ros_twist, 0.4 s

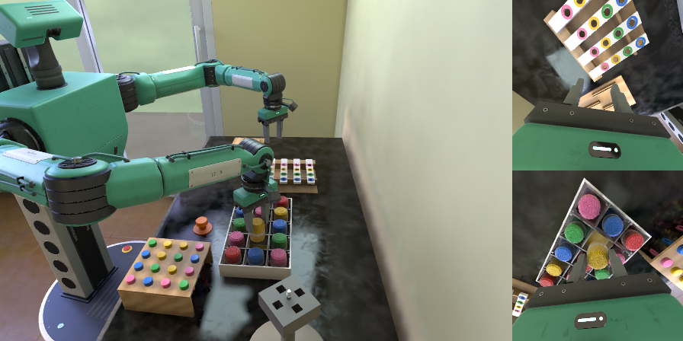R 670 -68 112, 0 0 -100, -57 -82 0, 43. L 605 394 150, 0 0 -100, -58 -82 0, 53. Base. Camera 873 -715 684, -25 82 -51, 96 28 -4

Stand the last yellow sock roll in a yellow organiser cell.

right_twist: {linear: {x: 0.000, y: -0.001, z: -0.112}, angular: {x: 0.00, y: 0.00, z: 0.00}}
right_gripper: {position: 0.038}
left_twist: {linear: {x: 0.000, y: 0.000, z: 0.000}, angular: {x: 0.00, y: 0.00, z: 0.00}}
left_gripper: {position: 0.053}
cmd_vel: {linear: {x: 0.000, y: 0.000}, angular: {z: 0.000}}
